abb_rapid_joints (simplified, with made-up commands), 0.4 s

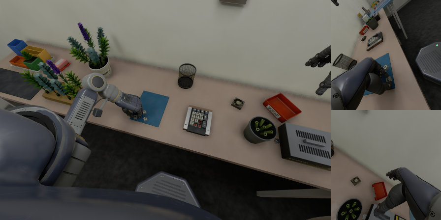R joints 59 81 -52 97 65 -96 25, 517 -313 1164, 0 0 -100, 100 0 0, 96, tips 15 -12 123, 21 106 124, 4 106 125, -13 107 122, -28 104 102. L joints 89 36 -82 102 72 -93 -70, 363 253 878, 0 0 -100, -24 97 0, 4, tips 15 -33 124, 16 -60 126, 6 -43 74, -10 -40 66, -22 -39 59. Torso joints 622. Base. Head 17 59. Camera 98 20 1468, 49 15 -86, 30 -95 0
T_ROB_R: MoveAbsJ [59.3,80.8,-51.6,97.5,65.0,-96.3,25.2], v10, fine, tool0;
T_ROB_R: g_MoveTo 96.0;
T_ROB_R: Set_thumb [14.9,-12.0,123.1];
T_ROB_R: Set_index [21.1,105.6,124.2];
T_ROB_R: Set_middle [3.9,106.3,125.3];
T_ROB_R: Set_ring [-12.6,106.7,121.6];
T_ROB_R: Set_little [-28.2,104.4,102.2];
T_ROB_L: MoveAbsJ [89.5,35.5,-81.7,101.7,72.0,-93.0,-70.0], v10, fine, tool0;
T_ROB_L: g_MoveTo 4.2;
T_ROB_L: Set_thumb [15.2,-32.6,124.2];
T_ROB_L: Set_index [15.8,-60.2,125.8];
T_ROB_L: Set_middle [6.3,-43.3,74.1];
T_ROB_L: Set_ring [-9.7,-40.0,66.1];
T_ROB_L: Set_little [-21.5,-39.3,59.3];
Set_torso [622.1];
Set_base [0.0,0.0,0.0];
Set_head [17.3,58.8];

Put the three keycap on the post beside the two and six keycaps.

T_ROB_L: MoveAbsJ [85.5,37.4,-79.7,102.7,74.1,-94.4,-68.5], v50, fine, tool0;
T_ROB_L: g_MoveTo 0.0;
T_ROB_L: Set_thumb [15.1,-37.5,123.4];
T_ROB_L: Set_index [15.6,-55.7,125.0];
T_ROB_L: Set_middle [6.3,-43.3,71.1];
T_ROB_L: Set_ring [-9.7,-40.0,63.2];
T_ROB_L: Set_little [-20.5,-39.3,56.2];
Set_base [0.0,0.1,0.0];
Set_head [17.3,58.7];
